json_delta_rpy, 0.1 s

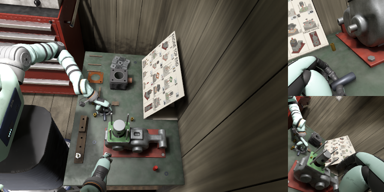R 475 -184 1081, 8 20 -98, 37 91 21, 49, tips 12 -3 105, 13 82 105, 6 37 62. L 444 149 781, 10 -46 -88, -99 -10 -7, 4, tips 17 -26 90, 15 -49 92, 6 -37 56. Base. Camera 512 -331 1797, 12 51 -85, 99 -2 13

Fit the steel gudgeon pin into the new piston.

{"left": {"position": {"x": 1.7, "y": -1.3, "z": 11.0}, "grip": 0.00, "middle": {"middle_x": 0.0, "middle_y": 0.0, "middle_z": -1.4}}}
